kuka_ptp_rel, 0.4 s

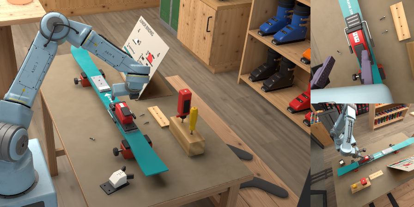R joints 131 -46 117 107 -73 -94 -101, 552 172 204, 7 56 -82, 99 -12 -1, 61. Torso joints 568. Base. Camera 38 -1106 1069, 37 75 -55, 91 -41 5

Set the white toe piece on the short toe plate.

PTP_REL {A1 -5.52, A2 0.94, A3 -14.79, A4 12.21, A5 -9.17, A6 9.79, A7 8.30}
GRIP(58.5)
